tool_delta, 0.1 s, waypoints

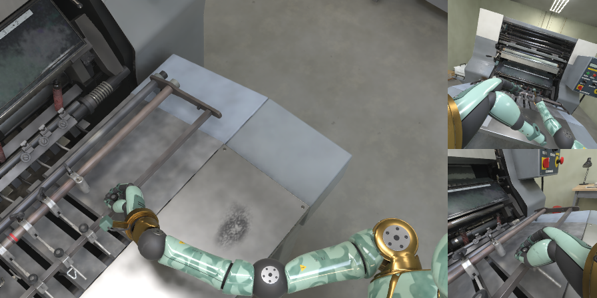R -215 1124 469, -74 64 19, 31 8 95, 0, tips 15 41 102, 16 50 103, 5 38 54. L 43 830 50, 16 45 88, 98 5 -21, 81, tips 13 10 103, 18 -89 104, 3 -89 105. Camera 2176, 2 88 47, 100 -2 0

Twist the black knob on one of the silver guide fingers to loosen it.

R499501493501500499500t502524485i501481492m500499499 L500497502500500500500
